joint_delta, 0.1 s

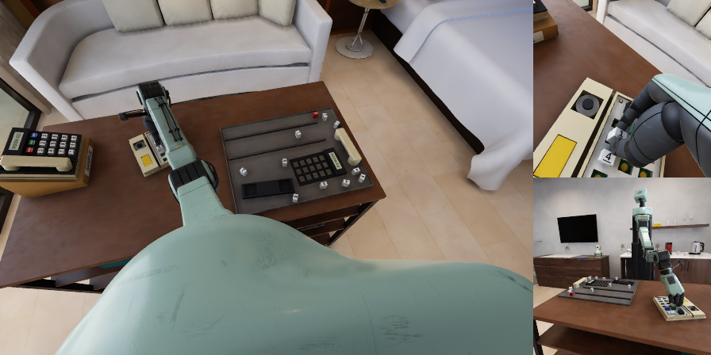R joints -9 47 52 11 -75 4, 795 190 845, -25 17 -95, 96 18 -22, 2, tips 19 41 148, 21 71 150, 8 54 76, -13 52 67. Torso joints 605. Base. Head -20 60. Camera 92 -23 1567, 46 -17 -87, -35 -94 0

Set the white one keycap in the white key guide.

R500502495500504499498t501511497i502489496m500500500r500500500 B500500500
